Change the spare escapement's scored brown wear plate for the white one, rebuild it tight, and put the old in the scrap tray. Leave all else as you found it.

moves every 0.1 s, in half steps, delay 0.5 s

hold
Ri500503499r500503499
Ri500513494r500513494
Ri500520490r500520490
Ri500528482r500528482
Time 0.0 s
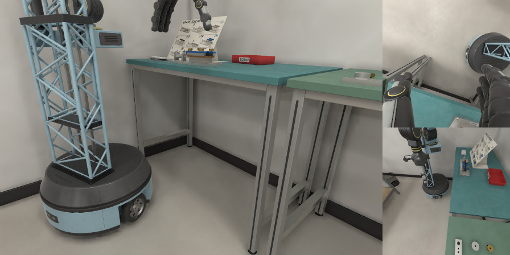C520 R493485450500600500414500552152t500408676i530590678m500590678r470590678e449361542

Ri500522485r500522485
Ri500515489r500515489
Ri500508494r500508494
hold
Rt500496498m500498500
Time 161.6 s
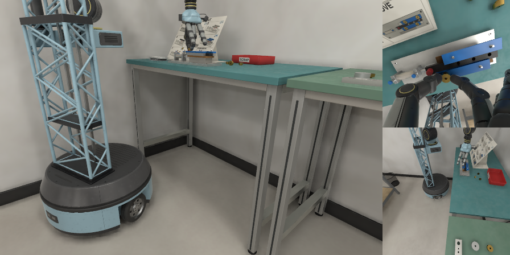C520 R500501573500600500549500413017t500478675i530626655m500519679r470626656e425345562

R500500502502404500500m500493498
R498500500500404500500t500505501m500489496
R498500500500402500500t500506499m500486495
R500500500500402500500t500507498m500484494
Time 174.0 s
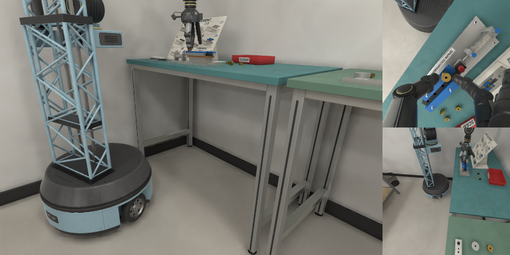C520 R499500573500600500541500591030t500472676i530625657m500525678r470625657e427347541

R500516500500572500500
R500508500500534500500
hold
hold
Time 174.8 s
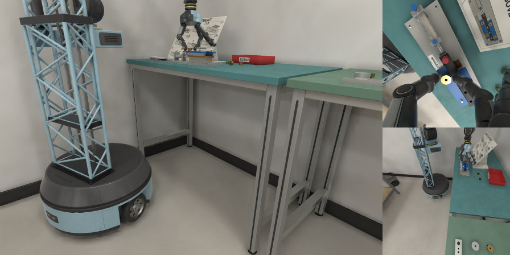C520 R500502573500600500600500510030t500472676i530625657m500525678r470625657e427346551

Rt500505499m500495499
Rt500507499m500492498
Rt500509498m500489497
Rt500511497m500487495
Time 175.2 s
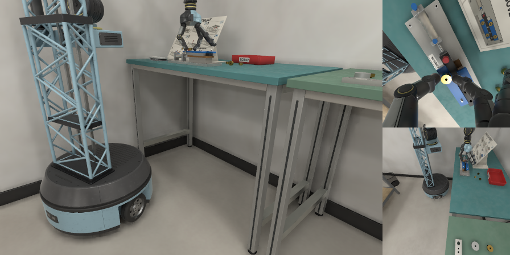C520 R500502573500600500599500510022t500476676i530626656m500522679r470626656e427346551

Rt500512496m500485494
Rt500513495m500483493
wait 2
R500500500500466500500
R500500500500432500500
R500500500500418500500
R500500500500416500500
R500500500500416500500e505506466
R500500500500418500500
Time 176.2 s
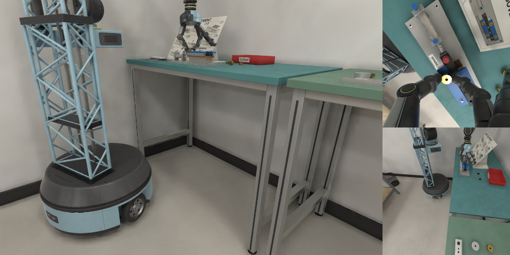C520 R500502573500600500599500512020t500478676i530626656m500521679r470626656e427346550

R500500500500418500500
R500500500500418500500
R500500498500418500500
R500500498500424500500e505510462
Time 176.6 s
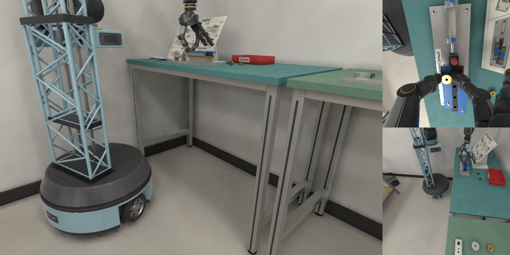C520 R499502573500600500580500560019t500479676i530626656m500521679r470626656e428347546

R496500500500450500500t500501500m500495499
Rt500504499m500485496
Rt500508497m500481495
Rt500512495
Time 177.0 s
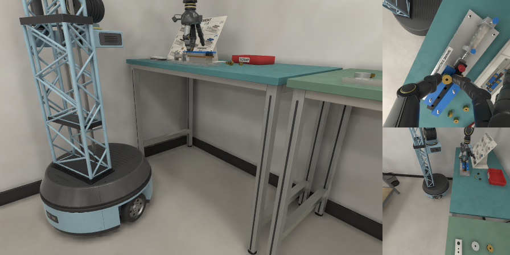C520 R500502573500600500531500595019t500479676i530626656m500521679r470626656e429348540

Rt500517493m500482495
R500500500t500521491m500483495
Rt500525489
R500498502
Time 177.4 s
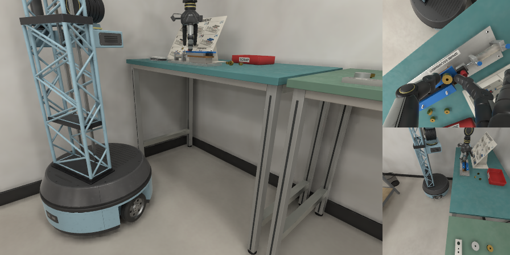C520 R500502572500600500498500600031t500475677i530626656m500529681r470626656e429349535

R500496504
R498492506
R498490506
R500488506
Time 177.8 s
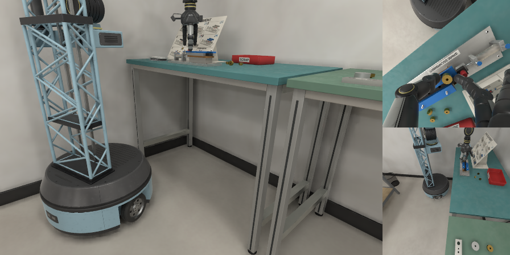C520 R500502572500600500499500600031t500475677i530626656m500529681r470626656e429349535

R498488504t500495503
R498482506t500490505
R498482502t500485507m500486496
R500484498t500488505m500488497
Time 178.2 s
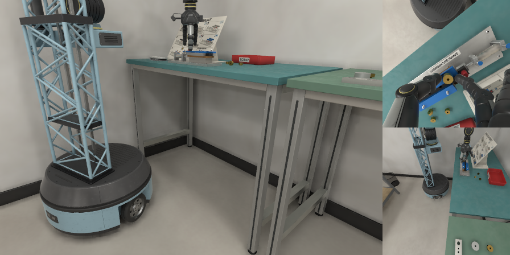C520 R500502572500600500499500600031t500477676i530626656m500531681r470626656e429349535

R502488498t500496502m500490497
R502490500t500505498m500495498
R500494500t500509496
R500496500t500509496
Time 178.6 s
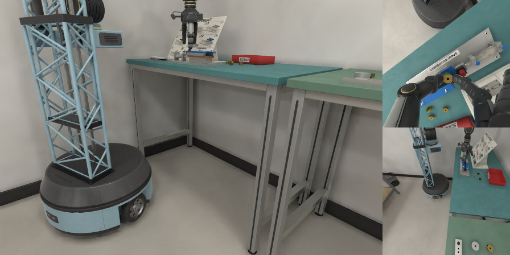C520 R499499573500600500495500600020t500476677i530626656m500520678r470626656e426348535

hold
hold
hold
hold
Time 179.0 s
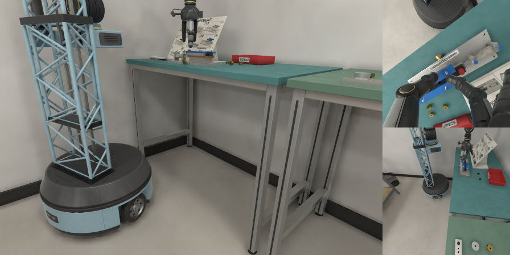C520 R499497573500600500495500600016t500470680i530626656m500509675r470626656e425347535

hold
hold
hold
hold
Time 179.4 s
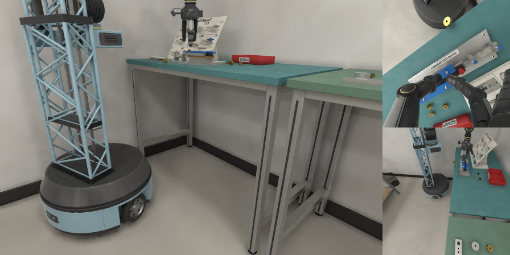C520 R500496572500600500495500600007t500478676i530626656m500508675r470626656e425347535

hold
hold
hold
hold
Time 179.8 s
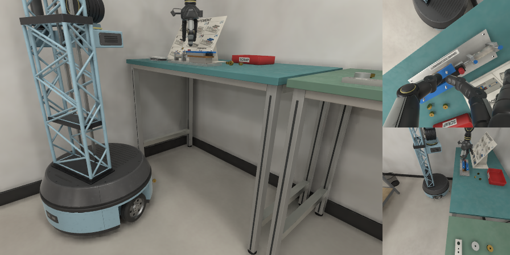C520 R500496572500600500495500600007t500479676i530626656m500508675r470626656e425347535

hold
hold
hold
hold
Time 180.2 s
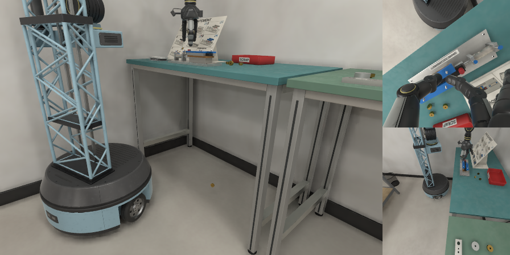C520 R500496572500600500495500600007t500479676i530626656m500508675r470626656e425347535

hold
hold
hold
hold
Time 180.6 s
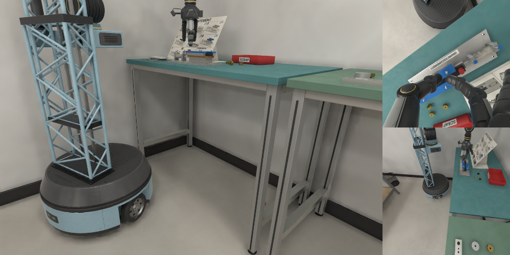C520 R500496572500600500495500600007t500479676i530626656m500508675r470626656e425347535

hold
hold
hold
hold
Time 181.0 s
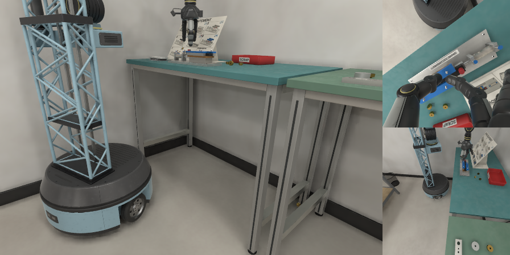C520 R500496572500600500495500600007t500479676i530626656m500508675r470626656e425347535

hold
hold
hold
hold
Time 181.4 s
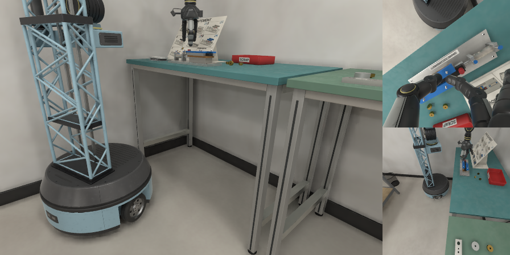C520 R500496572500600500495500600007t500479676i530626656m500508675r470626656e425347535

hold
hold
hold
Rt500499499i500499501m500511503r500499501
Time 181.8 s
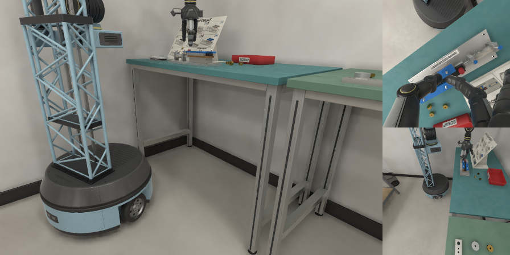C520 R500496572500600500495500600007t500479676i530626656m500508675r470626656e425347535

Rt500496499m500515503
Rt500492500m500517503
hold
hold
hold
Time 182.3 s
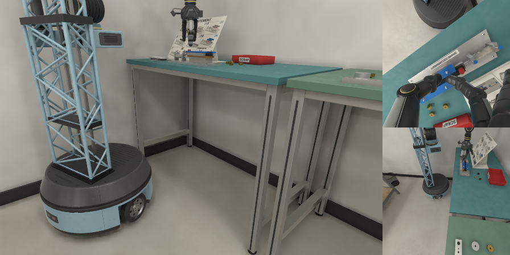C520 R500496572500600500495500600007t500479676i530626656m500509675r470626656e425347535

hold
hold
hold
hold
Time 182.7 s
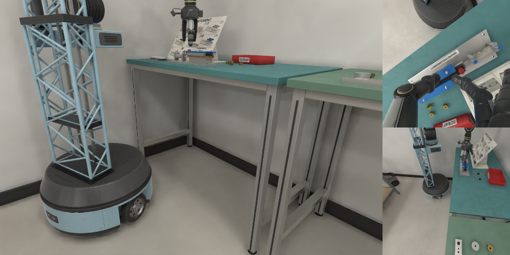C520 R500496572500600500495500600030t500472676i530625657m500525678r470625657e425347535

R506490498500506500500
R516482497500516500500
R538486491500548500500
R561496484500582502500
R575500481500600502500e543518516
R575500481500602500500e543520518
R573500481500602498500e541520522
